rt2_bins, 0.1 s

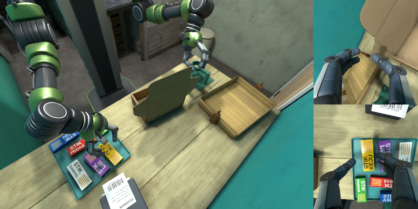R 686 -224 873, 25 5 -97, 24 -97 1, 46, tips 0 -32 146, 12 31 147, -12 31 147. L 639 231 1009, 81 -32 -49, -58 -38 -71, 26, tips 0 22 146, 12 -21 146, -12 -21 146. Base. Camera 926 -194 1413, -45 35 -82, 56 82 5

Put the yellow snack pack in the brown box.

0 128 127 124 128 128 128 161 128 128 128 128 128 128 128 128 128 128 128 128 128 128 128 202 128 128 128 128 128 128 128 128 128 128 128 128
